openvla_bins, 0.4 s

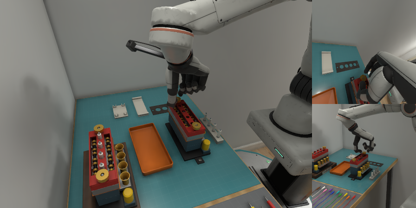R 75 -13 601, -1 80 59, 49 -51 71, 18, tips 24 39 155, 24 94 157, 9 62 105, -14 57 94, -30 55 85. Base. Camera 462, 1 -81 -59

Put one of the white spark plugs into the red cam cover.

129 125 127 128 128 128 33 128 128 128 128 128 128 128 128 128 128 128 128 128 128 128 128 128 128
